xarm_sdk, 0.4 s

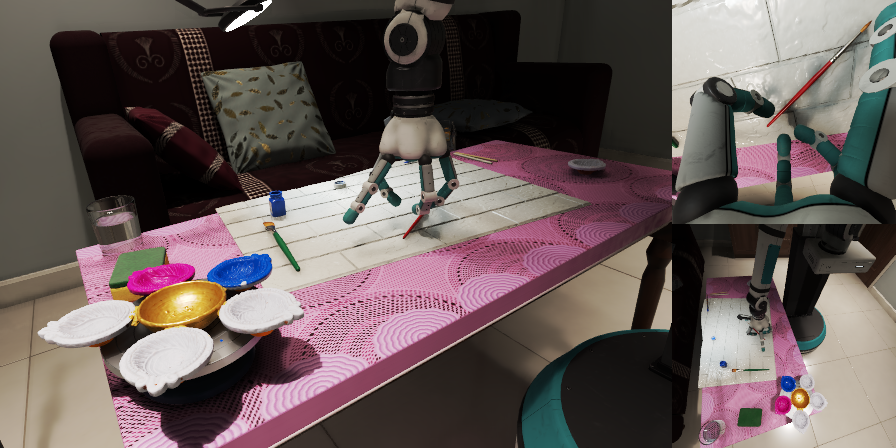R 288 -410 41, 1 0 -100, -30 95 0, 32, tips 0 -30 133, 113 -37 129, 12 16 132, -12 17 133, -113 -36 129. Camera 719 95 303, -46 -80 -39, -85 52 -6
arm.set_servo_cartesian([288.4, -409.6, 41.1, 179.9, 0.6, -162.6])
arm.set_gripper_position(169)
arm.move_thumb(0.0, -30.1, 133.4)
arm.move_index(112.5, -36.6, 128.9)
arm.move_middle(12.1, 16.2, 132.4)
arm.move_ring(-12.3, 16.9, 133.1)
arm.move_little(-112.9, -36.5, 129.2)

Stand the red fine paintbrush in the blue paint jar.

arm.set_servo_cartesian([289.0, -408.8, 32.4, 180.2, 0.4, -162.7])
arm.set_gripper_position(105)
arm.move_thumb(0.0, -19.7, 132.8)
arm.move_index(112.5, -36.7, 128.9)
arm.move_middle(9.5, 12.9, 132.5)
arm.move_ring(-10.0, 13.7, 132.6)
arm.move_little(-112.9, -36.6, 129.3)
